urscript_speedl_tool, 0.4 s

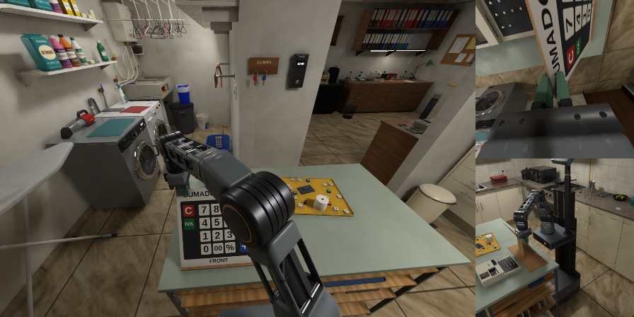R -194 439 427, 1 100 -2, 7 -2 -100, 10. Base. Camera 702, 0 57 82, 100 0 0

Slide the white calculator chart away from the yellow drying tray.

speedl(in_tool([0.169, 0.041, 0.003, 0.01, 0.00, 0.00]), a=5)
rq_move(254)
set_base([0.000, 0.000, 0.000])
